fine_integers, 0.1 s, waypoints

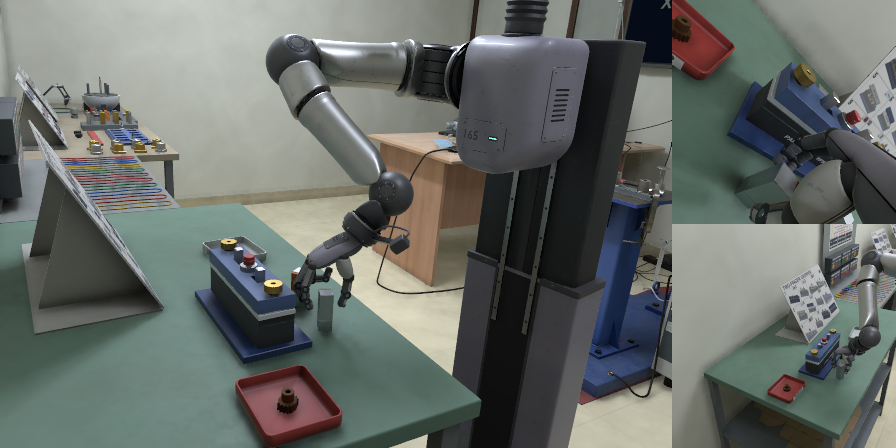R 387 -68 47, 0 0 -100, 86 -51 0, 39, tips 13 13 104, 20 65 105, 6 66 105, -8 34 55. Base. Camera 886 547 436, -61 -73 -31, -78 63 5
38693,-6836,4737,-27255,-15570,-2,3945,1262,1338,10441,2020,6529,10533,575,6557,10530,-824,3353,5512,0,0,0

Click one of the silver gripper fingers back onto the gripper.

38697,-6840,4725,-27345,-15415,10,3741,1260,1627,10440,2019,6282,10531,574,6310,10528,-822,3356,5485,-1,-2,-1
